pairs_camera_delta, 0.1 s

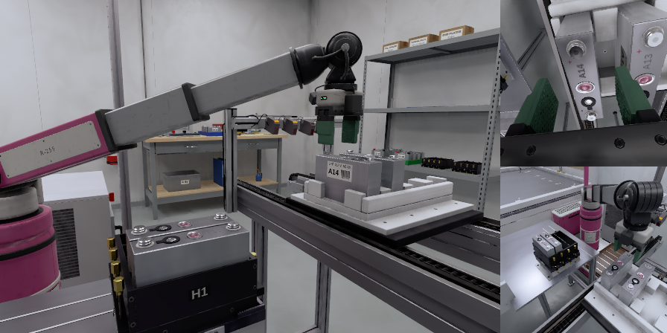R 196 -63 663, 0 99 16, 86 -8 51, 64. Camera 1071, 0 -99 -16

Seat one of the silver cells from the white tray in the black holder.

position x=+2 y=+4 z=-4
